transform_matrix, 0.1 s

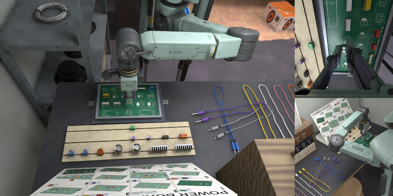R 614 -96 76, 0 1 -100, -97 -25 -1, 11. Base. Camera 1051 11 694, -59 -5 -81, -18 98 6
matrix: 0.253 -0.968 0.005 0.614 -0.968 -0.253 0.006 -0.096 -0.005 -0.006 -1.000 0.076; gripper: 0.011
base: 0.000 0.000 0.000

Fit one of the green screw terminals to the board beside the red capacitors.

matrix: 0.245 -0.970 -0.002 0.581 -0.970 -0.245 0.004 -0.138 -0.004 0.001 -1.000 0.075; gripper: 0.000
